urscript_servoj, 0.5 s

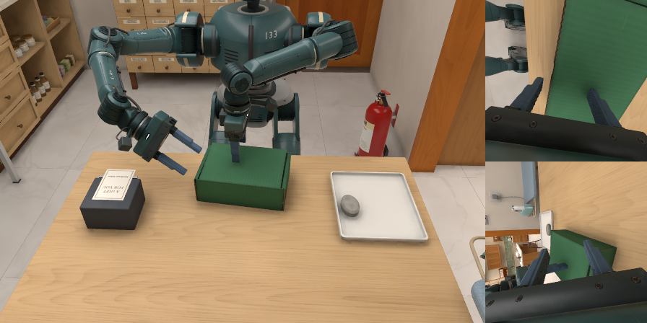R joints 111 37 -120 68 -12 52 -7, 616 -120 149, 21 83 -52, 23 -56 -79, 58. L joints 114 5 -109 71 -60 84 -36, 492 -12 96, -4 0 -100, 99 -11 -4, 75. Torso joints 280. Base. Camera 1361 77 742, -78 -7 -62, -8 100 -2
servoj([1.9347, 0.6456, -2.0913, 1.1907, -0.2010, 0.9078, -0.1219]) # right
rq_move(121) # right
servoj([1.9833, 0.0877, -1.9094, 1.2430, -1.0486, 1.4663, -0.6349]) # left
rq_move(82) # left
set_torso([0.280])
set_base([0.000, 0.000, 0.0000])

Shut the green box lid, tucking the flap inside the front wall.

servoj([2.1361, 0.9924, -2.2011, 1.6452, -0.1921, 0.2568, 0.0136]) # right
rq_move(173) # right
servoj([1.9470, 0.0665, -1.9099, 1.1867, -1.0239, 1.5042, -0.6709]) # left
rq_move(83) # left
set_torso([0.279])
set_base([0.000, 0.000, 0.0001])
